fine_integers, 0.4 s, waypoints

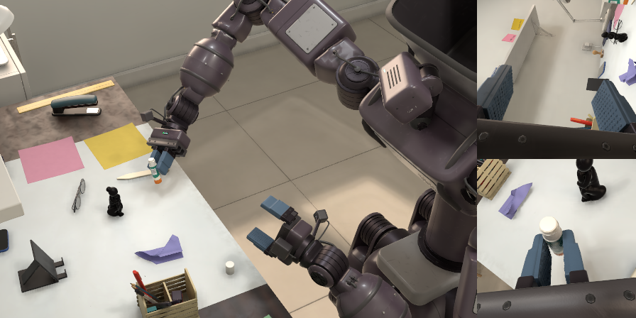R 698 -435 82, 70 57 -43, 52 -82 -24, 17. L 602 -69 165, 43 -87 25, 23 -16 -96, 94. Camera 1140 818 1198, -37 -68 -64, -88 48 -1
69753,-43470,8228,-22604,-4727,-12914,1728,60211,-6860,16489,-2698,16573,-20773,9400

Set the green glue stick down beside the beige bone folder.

71182,-47767,4728,-24385,-5953,-14000,934,60214,-6841,16490,-2692,16583,-20784,9400
